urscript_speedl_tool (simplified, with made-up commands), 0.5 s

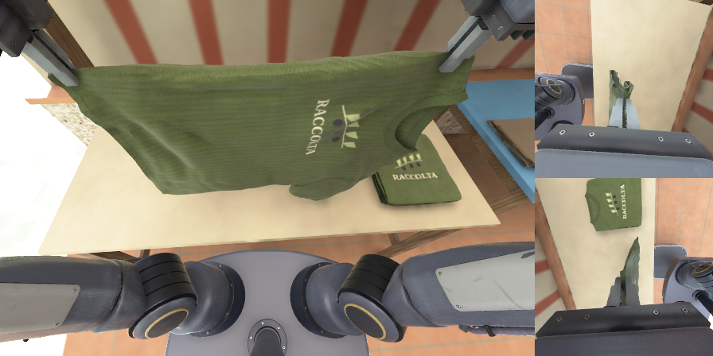R 296 197 344, -1 99 17, 6 17 -98, 6. L -306 199 307, 0 99 17, -6 -17 98, 4. Base. Camera 732, 0 86 52, 100 0 0

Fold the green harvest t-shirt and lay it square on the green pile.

right: speedl(in_tool([0.005, 0.000, 0.001, 0.00, 0.00, 0.00]), a=5)
right: rq_move(239)
left: speedl(in_tool([-0.005, 0.001, -0.001, 0.00, 0.00, 0.00]), a=5)
left: rq_move(242)
set_base([-0.004, 0.041, 0.000])
